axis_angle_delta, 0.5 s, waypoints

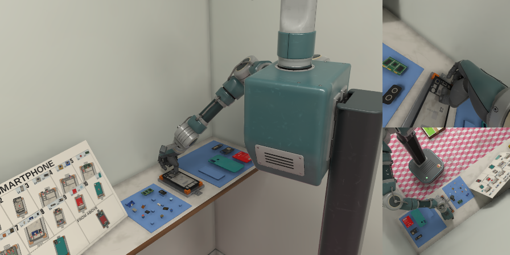R 613 -219 878, 0 0 -100, 98 -19 0, 14, tips 17 26 107, 17 68 108, 7 43 74, -10 40 66, -22 39 60. Base. Camera -190 711 1630, 54 -74 -41, -82 -57 -5

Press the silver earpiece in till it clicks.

position: 1.7 -0.2 -0.6; rotation: 0.21 0.98 0.07 6.5; gripper: 1.5; thumb: 0.0 0.0 0.1; index: 0.0 0.0 0.0; middle: 0.0 0.0 -0.1; ring: 0.0 0.0 -0.1; little: 0.0 0.0 0.0
base: 0.0 0.0 0.0
